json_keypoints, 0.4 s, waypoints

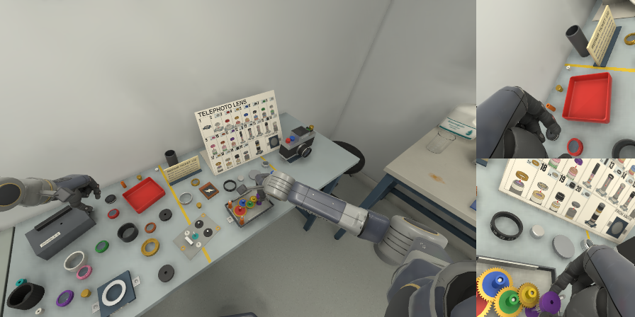R 531 -141 69, 0 0 -100, 100 1 0, 11, tips 15 27 124, 15 62 125, 6 45 63, -10 43 56, -22 42 51. L 483 399 191, 0 0 -100, -99 17 0, 14, tips 15 -26 124, 15 -68 126, 7 -43 74, -10 -41 66, -22 -39 60. Base. Camera 114 -8 702, 70 -8 -71, -11 -99 0
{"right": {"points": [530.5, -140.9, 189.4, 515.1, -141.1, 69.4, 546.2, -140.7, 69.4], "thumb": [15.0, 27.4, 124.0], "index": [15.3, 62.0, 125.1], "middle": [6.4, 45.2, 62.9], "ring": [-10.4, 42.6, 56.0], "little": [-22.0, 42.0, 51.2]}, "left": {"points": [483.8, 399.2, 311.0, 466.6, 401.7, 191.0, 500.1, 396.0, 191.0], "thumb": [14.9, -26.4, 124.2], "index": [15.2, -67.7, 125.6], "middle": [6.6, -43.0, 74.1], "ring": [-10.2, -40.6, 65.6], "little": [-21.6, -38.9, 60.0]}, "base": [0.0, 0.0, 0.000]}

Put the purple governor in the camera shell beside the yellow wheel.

{"right": {"points": [530.6, -141.4, 178.9, 520.7, -141.6, 58.9, 540.7, -141.3, 58.9], "thumb": [16.1, 40.6, 120.7], "index": [17.4, 48.8, 121.0], "middle": [6.4, 45.3, 62.9], "ring": [-10.7, 42.8, 55.8], "little": [-21.6, 41.9, 51.2]}, "left": {"points": [483.8, 399.2, 311.0, 466.6, 401.6, 191.1, 500.0, 395.9, 191.0], "thumb": [15.0, -25.8, 124.4], "index": [14.8, -68.0, 125.7], "middle": [6.5, -43.6, 73.6], "ring": [-10.2, -40.6, 65.7], "little": [-21.3, -39.0, 60.1]}}
